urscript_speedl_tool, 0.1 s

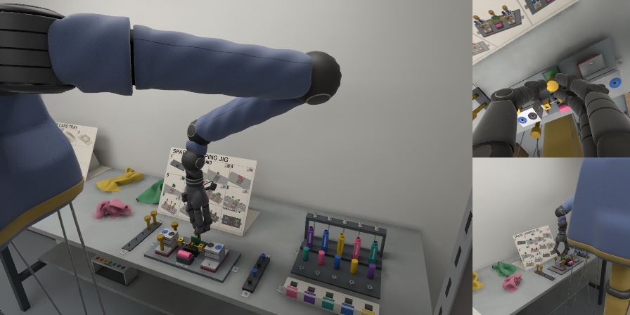R -155 652 933, -1 100 1, 56 2 -83, 12, tips 0 -19 176, 15 16 178, -15 16 178. Base. Camera 1543, -1 38 92, 100 3 0

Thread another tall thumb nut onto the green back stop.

speedl(in_tool([0.005, 0.000, 0.000, 0.03, 0.10, 1.83]), a=5)
rq_move(255)
set_thumb([0.000, 0.000, 0.000])
set_index([0.000, 0.000, 0.000])
set_middle([0.000, 0.000, 0.000])
set_base([0.000, 0.000, 0.00])
